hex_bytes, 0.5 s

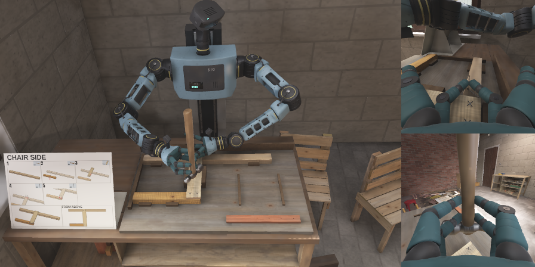R -86 880 939, 78 0 -63, -63 0 -78, 16, tips 19 -16 130, 19 16 131, -19 17 130, -19 -17 130. L -120 987 1153, -99 11 -13, -13 0 99, 112, tips 19 91 116, 19 -91 117, -19 -6 131, -19 10 131. Base. Camera 1083, -4 61 79, 100 6 0

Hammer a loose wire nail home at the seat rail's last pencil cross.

800800800800800800FCD8008008008008008008008008008008008007C08037D6800800800000800800800800800800800800800800800800800800800
